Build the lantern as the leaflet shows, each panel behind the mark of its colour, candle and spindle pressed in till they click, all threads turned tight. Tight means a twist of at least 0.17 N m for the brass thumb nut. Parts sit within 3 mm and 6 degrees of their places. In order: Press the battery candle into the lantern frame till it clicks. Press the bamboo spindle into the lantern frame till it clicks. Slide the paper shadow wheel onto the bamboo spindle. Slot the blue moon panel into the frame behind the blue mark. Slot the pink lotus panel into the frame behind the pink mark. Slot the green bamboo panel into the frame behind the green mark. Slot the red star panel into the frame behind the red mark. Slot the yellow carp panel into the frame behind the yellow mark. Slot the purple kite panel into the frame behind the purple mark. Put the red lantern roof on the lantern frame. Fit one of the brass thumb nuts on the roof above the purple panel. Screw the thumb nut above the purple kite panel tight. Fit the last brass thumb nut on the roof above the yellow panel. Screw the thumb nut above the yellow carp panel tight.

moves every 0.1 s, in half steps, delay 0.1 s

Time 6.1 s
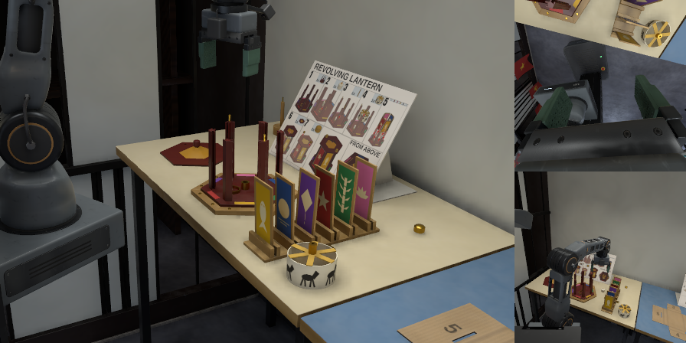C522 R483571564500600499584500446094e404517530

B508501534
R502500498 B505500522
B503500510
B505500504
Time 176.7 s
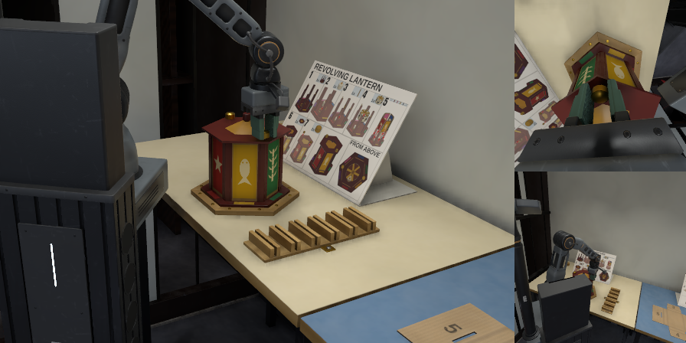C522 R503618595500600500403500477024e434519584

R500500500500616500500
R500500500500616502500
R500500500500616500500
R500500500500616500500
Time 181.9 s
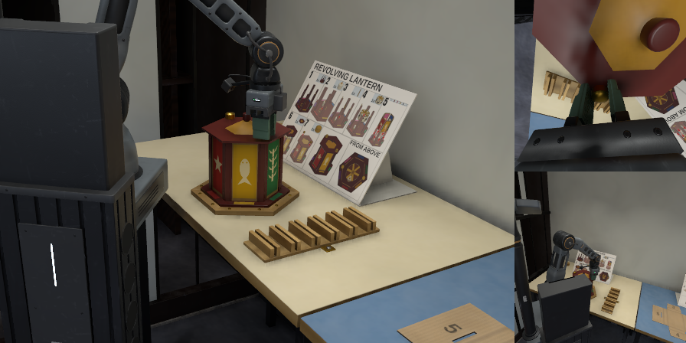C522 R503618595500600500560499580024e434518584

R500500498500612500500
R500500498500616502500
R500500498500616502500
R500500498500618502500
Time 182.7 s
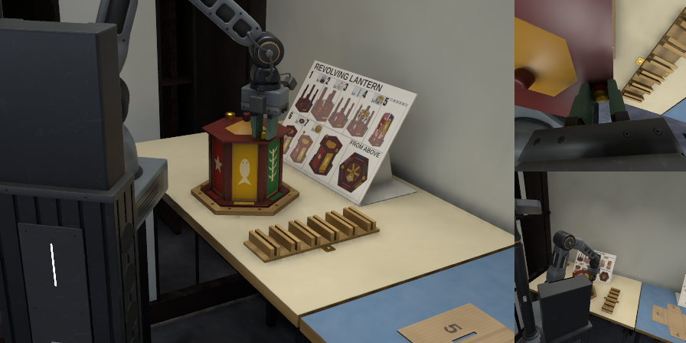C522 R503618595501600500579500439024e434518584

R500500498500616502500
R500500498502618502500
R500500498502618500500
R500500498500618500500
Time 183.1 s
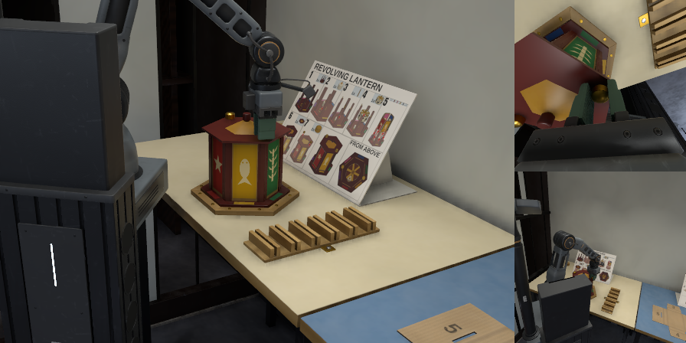C522 R503618595501600500494500400024e434518584

R500500498500616502500
R500500498502618502500
R500500498502618500500
R500500498500618500500
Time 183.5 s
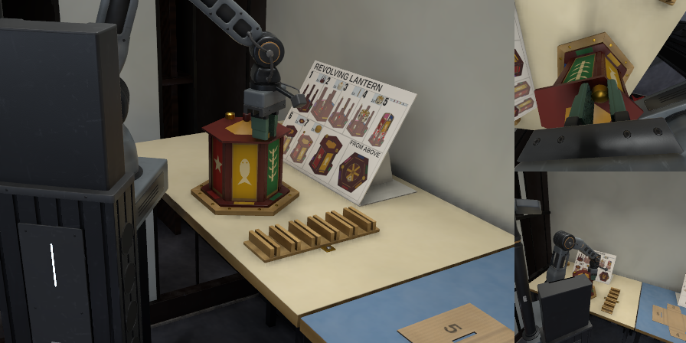C522 R503618595500600500421500439024e434519584

R500500498500616500500
R500500498500616500500
R500500498500616500500
R500500500502616500500
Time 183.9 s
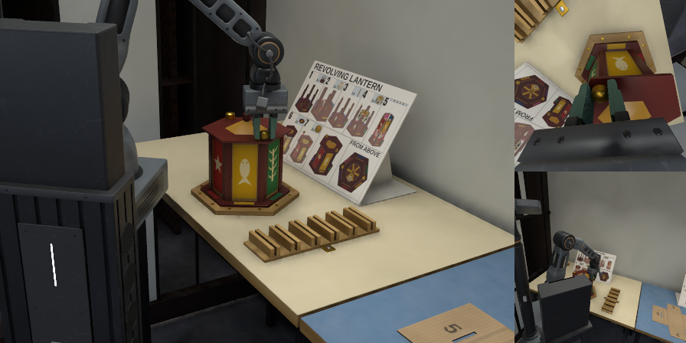C522 R503618595500600500400500509024e434519584

R500500500502618502500
R500500498500616502500
R500500498500608502500
R500500498500568500500
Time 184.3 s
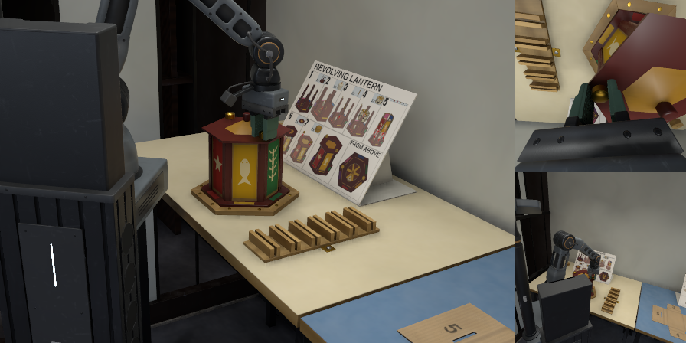C522 R503618595500600500441500581024e434519584

R500500498500526500500
hold
hold
R500500498500498500510
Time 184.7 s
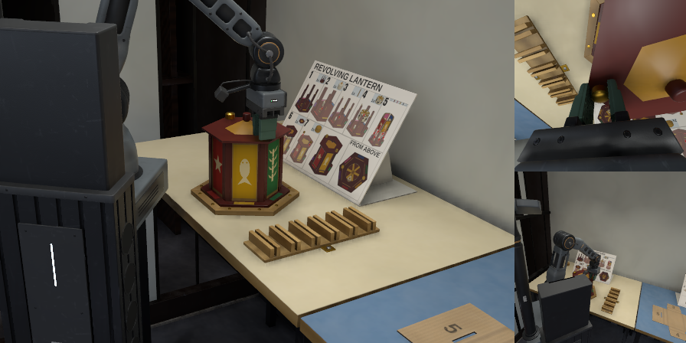C522 R503618595500600500460500592024e434519584

R500500500500494500507
R500500500500484500500
R500500500500470500500
R500500500500446500500
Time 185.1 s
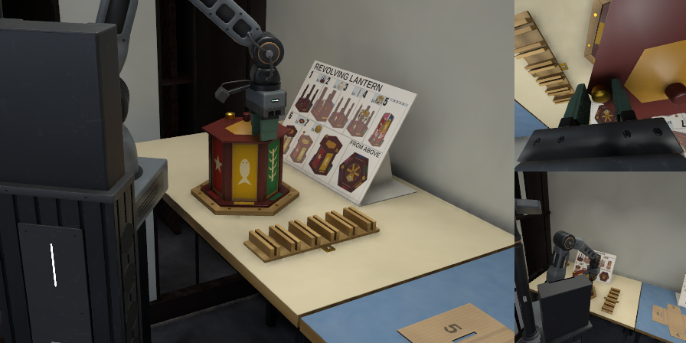C522 R503618595500600500445500584031e434519584

R500500500500422500500
R500500500500400500500
R500500500500388498500
R500500500500382498500
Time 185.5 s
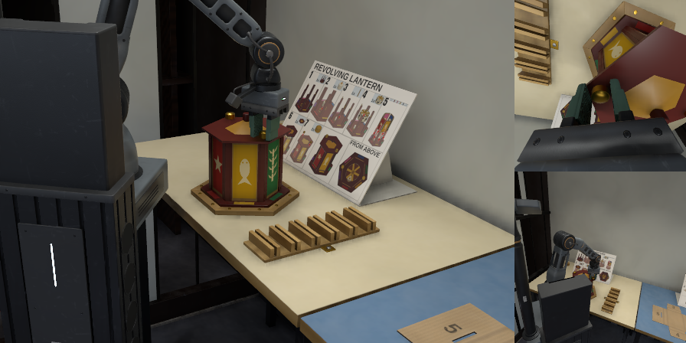C522 R503618595500600500406500534031e434519584

R500500500498382500500
R500500500498382500500
R500500500500380500500
R500498500500380500500
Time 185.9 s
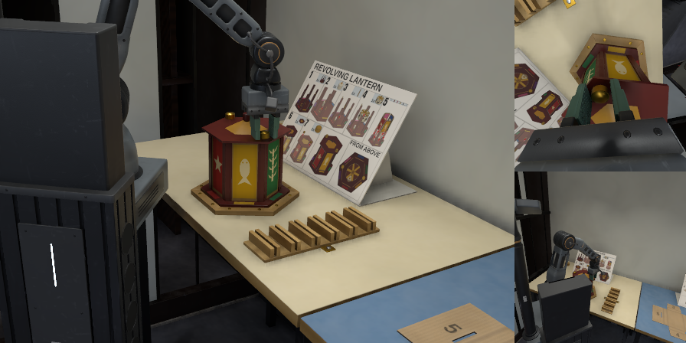C522 R503618595500600500414500449031e434519584

R500500500500380500500
R500500500500382500500
R500500500500382498500
R500500500500380498500
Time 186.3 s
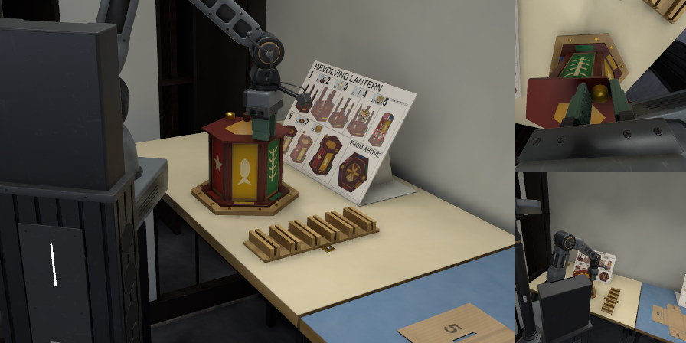C522 R503618595501600500495500400031e434519584

R500500500500380500500
R500500500498380500500
R500500500498380498500
R500500500500380500500
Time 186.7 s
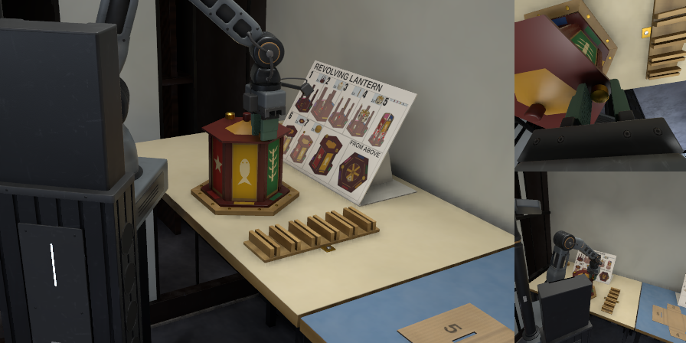C522 R503618595501600500567499426031e434519584

R500500500500382500500
R500500500500380500500
R500500500500380498500
R500500500500380498500
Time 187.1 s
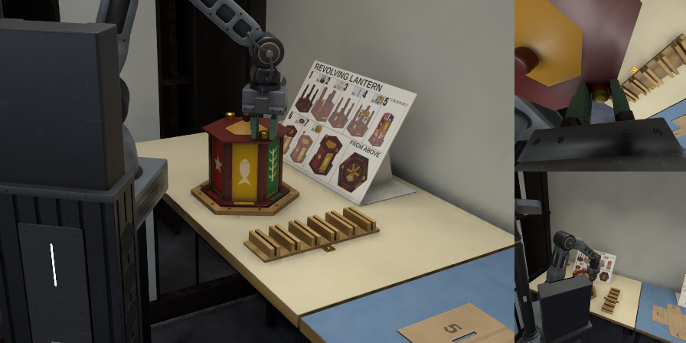C522 R503618595501600500599499515031e434519584

R500500500498380500500
R500500500498382500500
R500500500500380500500
R500500500500380498500
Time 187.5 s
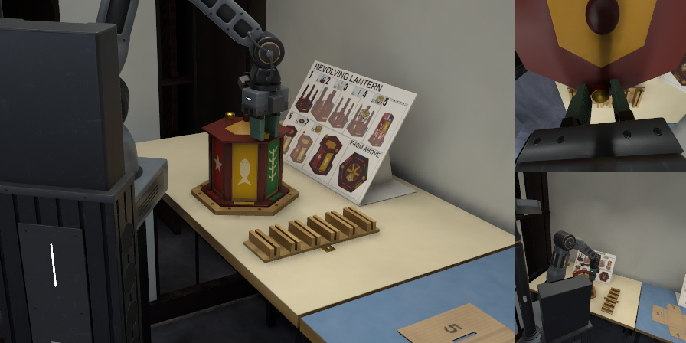C522 R503618595500600500551500586031e434519584

R500500500500390498500
R500500500500430500500
hold
R500498500500496500500
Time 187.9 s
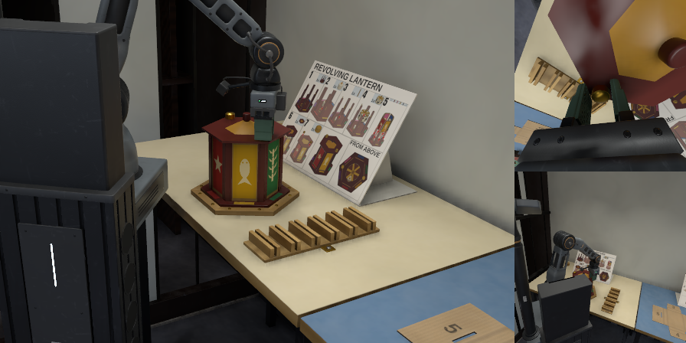C522 R503618595500600500511500599031e434519584

hold
hold
R500500500500502500494
R500500500500506500500
R500500500500510500500
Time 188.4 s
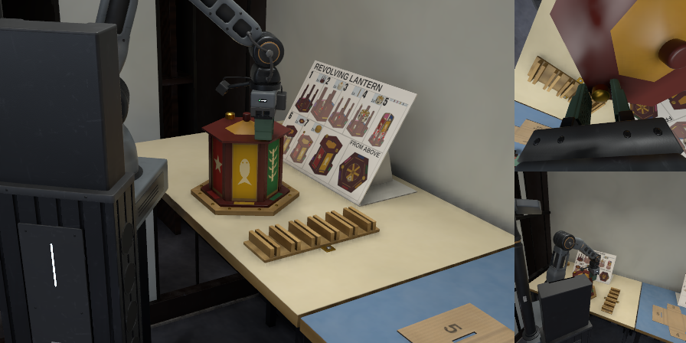C522 R503618595500600500513500599026e434518584

R500500500500514500494
R500500500500526500500
R500500498500544500494
R500500498500568500500
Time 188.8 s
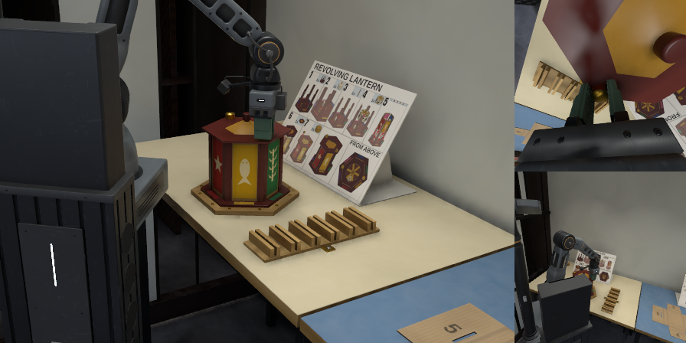C522 R503618595501600500527500596022e434518584

R500500498500588500500
R500500498500604502500
R500500498502614502500
R500500498502616500500
